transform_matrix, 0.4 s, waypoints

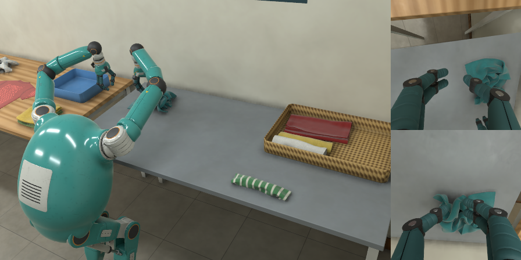R 591 12 159, 5 1 -100, -18 98 0, 27, tips 0 -22 146, 12 21 147, -12 21 147. L 522 210 182, 14 0 -99, 98 -17 14, 27, tips 0 23 145, 12 -22 146, -12 -22 147. Base. Camera -833 -1275 1153, 68 47 -56, 51 -85 -10
right matrix: -0.983 -0.178 0.051 0.591 -0.178 0.984 0.013 0.012 -0.052 0.004 -0.999 0.159; gripper: 0.027; thumb: 0.000 -0.022 0.146; index: 0.012 0.021 0.147; middle: -0.012 0.021 0.147
left matrix: 0.167 0.976 0.142 0.522 0.986 -0.168 -0.001 0.210 0.023 0.141 -0.990 0.182; gripper: 0.027; thumb: 0.000 0.023 0.145; index: 0.012 -0.022 0.146; middle: -0.012 -0.022 0.147
base: 0.000 0.000 0.000

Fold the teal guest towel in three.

right matrix: -0.983 -0.178 0.051 0.591 -0.178 0.984 0.013 0.012 -0.053 0.004 -0.999 0.159; gripper: 0.026
left matrix: 0.167 0.976 0.143 0.521 0.986 -0.168 -0.001 0.210 0.023 0.141 -0.990 0.182; gripper: 0.028
base: 0.000 0.018 0.000
